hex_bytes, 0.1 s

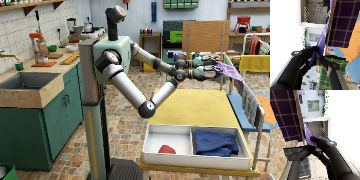R 485 499 1469, 98 -11 -18, -11 -99 3, 0, tips 0 -8 146, 23 -4 145, 0 9 149, -23 -4 144. L 525 501 1695, 98 -11 -17, 10 99 -2, 0, tips 0 3 145, 23 1 145, 0 -12 149, -23 1 145. Base. Camera 869, -1 37 93, 100 4 0

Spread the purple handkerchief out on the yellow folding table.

8028817ED83B802801FF78008008008008008008008008008008008007FE77C7F37D67FF7FBFFF800800800800800800800800800800800800800800800
